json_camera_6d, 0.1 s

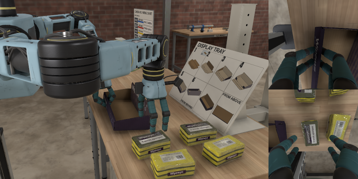R 55 91 710, 1 93 37, 30 35 -89, 84, tips 18 -50 131, 19 50 131, -19 50 131, -19 -50 131. L -131 62 1045, 10 92 39, 95 -21 23, 0, tips 18 14 129, 19 -2 124, -19 -3 125, -19 12 129. Base. Camera 460, -1 -93 -36
{"right": {"position": [0.055, 0.091, 0.710], "rotation": [0.955, -0.116, 0.274, 0.297, 0.348, -0.889], "gripper": 0.084, "thumb": [0.018, -0.050, 0.131], "index": [0.019, 0.050, 0.131], "middle": [-0.019, 0.050, 0.131], "ring": [-0.019, -0.050, 0.131]}, "left": {"position": [-0.131, 0.062, 1.045], "rotation": [-0.293, -0.346, 0.892, 0.951, -0.206, 0.232], "gripper": 0.000, "thumb": [0.018, 0.014, 0.129], "index": [0.019, -0.002, 0.124], "middle": [-0.019, -0.003, 0.125], "ring": [-0.019, 0.012, 0.129]}, "base": [0.000, 0.000, 0.000]}

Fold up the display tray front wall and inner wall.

{"right": {"position": [0.054, 0.105, 0.720], "rotation": [0.944, -0.127, 0.305, 0.330, 0.345, -0.879], "gripper": 0.083, "thumb": [0.018, -0.049, 0.131], "index": [0.019, 0.049, 0.131], "middle": [-0.019, 0.049, 0.131], "ring": [-0.019, -0.050, 0.131]}, "left": {"position": [-0.131, 0.064, 1.046], "rotation": [-0.293, -0.344, 0.892, 0.950, -0.206, 0.233], "gripper": 0.000, "thumb": [0.018, -0.004, 0.121], "index": [0.019, 0.016, 0.114], "middle": [-0.019, 0.019, 0.109], "ring": [-0.019, -0.020, 0.106]}, "base": [0.000, 0.000, 0.000]}
